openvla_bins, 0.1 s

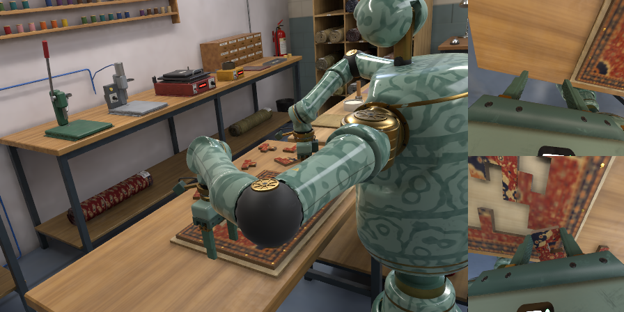R 245 57 1364, 13 92 36, 18 -38 91, 54. L -25 195 894, 13 93 35, 58 -36 73, 69. Base. Camera 1511, -12 -93 -36

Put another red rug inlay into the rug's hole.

116 136 119 129 144 134 101 128 128 128 128 128 128 159 128 128 128
